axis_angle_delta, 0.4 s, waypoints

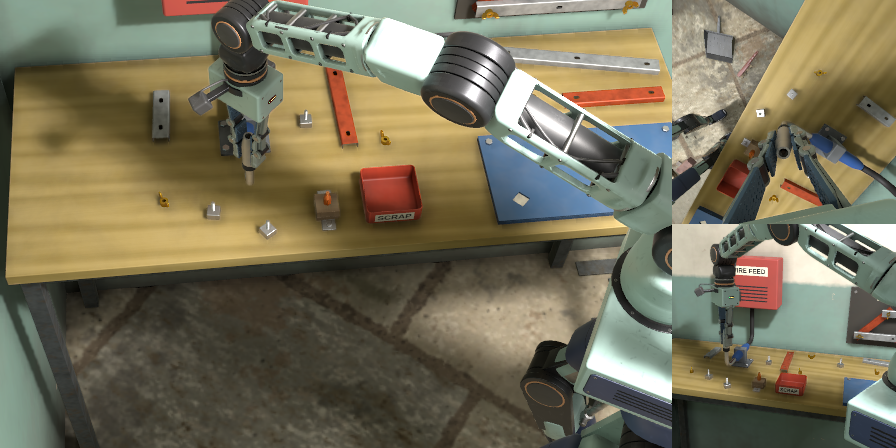R 685 -32 950, -1 1 -100, 97 -23 -1, 21. Camera 192 936 2342, 19 -53 -83, -92 -39 4

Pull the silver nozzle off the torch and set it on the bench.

position: -0.3 -1.0 8.4; rotation: -0.83 -0.56 -0.01 0.4; gripper: 0.0
